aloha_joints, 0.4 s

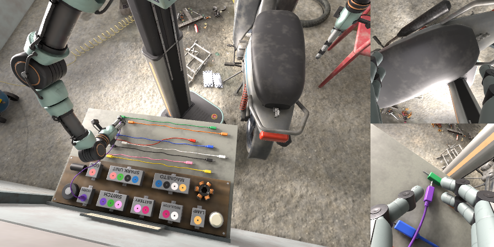R joints -42 44 66 83 -83 -109, -41 -425 38, -49 60 -63, 46 79 40, 22, tips 0 -20 145, 12 19 147, -12 20 146. L joints 19 16 93 16 -112 91, 502 325 221, 0 0 -100, 0 -100 0, 126, tips 0 75 145, 12 -74 147, -12 -74 147. Torso joints 917. Base. Camera 501 -447 844, -32 24 -91, 76 64 -10
[0.327, 0.271, 1.631, 0.279, -1.957, 1.589, 1.00, 0.000, 0.075, 0.145, 0.012, -0.074, 0.147, -0.012, -0.074, 0.147, -0.728, 0.765, 1.161, 1.447, -1.456, -1.895, 0.18, 0.000, -0.020, 0.145, 0.012, 0.019, 0.147, -0.012, 0.020, 0.146, 0.917, 0.000, 0.000, 0.000]

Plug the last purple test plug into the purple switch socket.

[0.327, 0.271, 1.631, 0.278, -1.957, 1.588, 1.00, 0.000, 0.075, 0.145, 0.012, -0.074, 0.147, -0.012, -0.074, 0.147, -0.719, 0.757, 1.150, 1.433, -1.453, -1.900, 0.12, 0.000, -0.016, 0.145, 0.012, 0.015, 0.147, -0.012, 0.016, 0.146, 0.917, 0.000, 0.000, 0.000]
